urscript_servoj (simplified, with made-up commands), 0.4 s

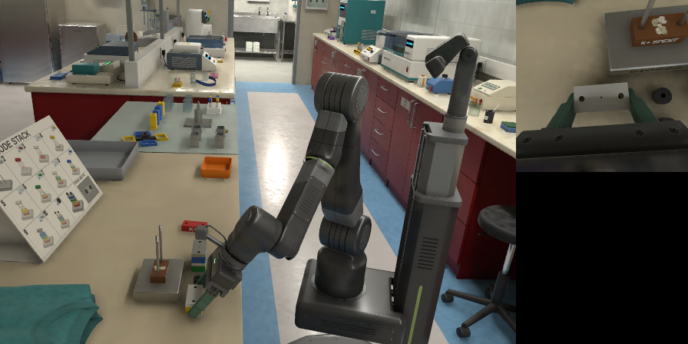R joints -69 25 107 -51 37 92, 364 400 18, 55 16 -82, 28 -96 0, 70. Torso joints 252. Base. Camera 65 1204 664, 20 -91 -37, -97 -23 4
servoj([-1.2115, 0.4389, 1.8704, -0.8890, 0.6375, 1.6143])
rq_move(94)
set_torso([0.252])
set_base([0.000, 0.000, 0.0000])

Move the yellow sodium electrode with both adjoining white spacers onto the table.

servoj([-1.2118, 0.4394, 1.8714, -0.8896, 0.6373, 1.6157])
rq_move(61)
set_base([0.000, 0.000, -0.0001])
